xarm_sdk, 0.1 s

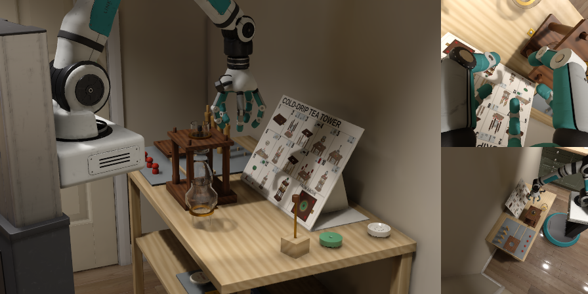R 536 28 259, 0 0 -100, 54 84 0, 74, tips 0 -46 147, 42 -14 146, 26 36 146, -26 37 147, -43 -14 147. Base. Camera -487 -1212 715, 58 75 -31, 79 -61 0
arm.set_servo_cartesian([536.4, 27.6, 258.8, 179.8, 0.2, 147.2])
arm.set_gripper_position(398)
arm.move_thumb(0.0, -45.5, 146.6)
arm.move_index(42.3, -14.0, 146.5)
arm.move_middle(26.3, 36.0, 146.5)
arm.move_ring(-26.4, 36.5, 146.5)
arm.move_little(-43.1, -14.2, 146.7)
base.move(0.0, 0.0, 0.0)

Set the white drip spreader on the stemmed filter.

arm.set_servo_cartesian([545.4, -23.5, 259.9, 179.9, 0.7, 147.2])
arm.set_gripper_position(508)
arm.move_thumb(0.0, -56.5, 146.6)
arm.move_index(53.3, -17.0, 146.5)
arm.move_middle(33.3, 45.0, 146.5)
arm.move_ring(-33.4, 45.5, 146.5)
arm.move_little(-54.1, -17.2, 146.7)
base.move(0.0, 0.1, 0.0)
